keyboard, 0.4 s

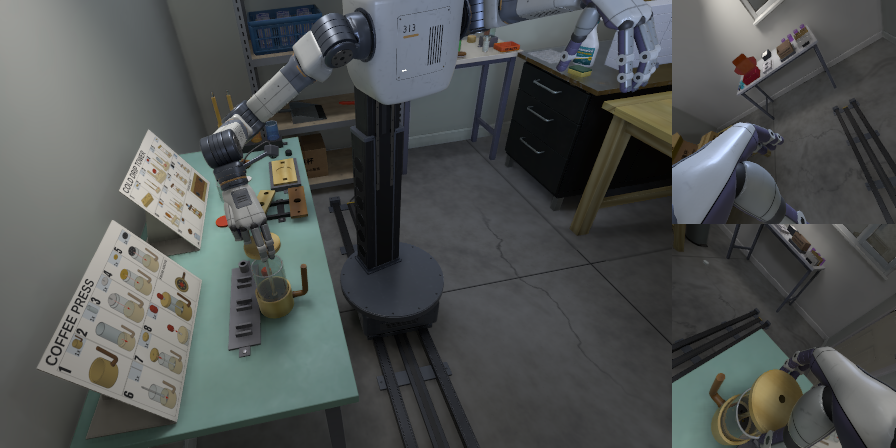R -211 564 648, 1 100 -1, 43 -2 -90, 74, tips 15 2 125, 24 91 125, 6 91 125, -10 42 56, -22 41 51. L 399 232 637, 0 100 0, -43 0 90, 96, tips 15 12 123, 21 -106 124, 4 -106 125, -13 -107 122, -28 -104 102. Base. Camera 776, -5 63 78, 100 8 0

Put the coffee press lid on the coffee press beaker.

R> f7 w1 x15
